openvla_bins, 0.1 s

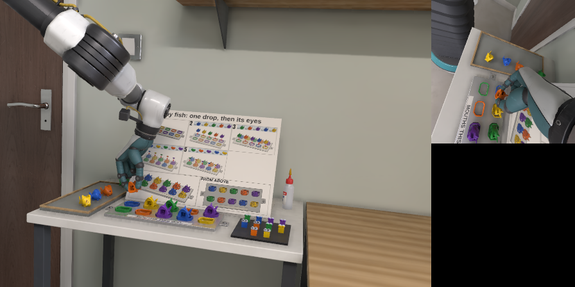R -223 112 1065, 16 98 -12, -84 20 51, 11, tips 15 29 124, 16 65 126, 7 45 63, -10 43 56, -22 41 51. Base. Camera 336, 6 -99 -13

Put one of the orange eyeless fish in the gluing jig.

134 130 120 134 115 137 0 128 128 128 128 128 128 128 128 128 128 128 128 128 128 128 128 128 128
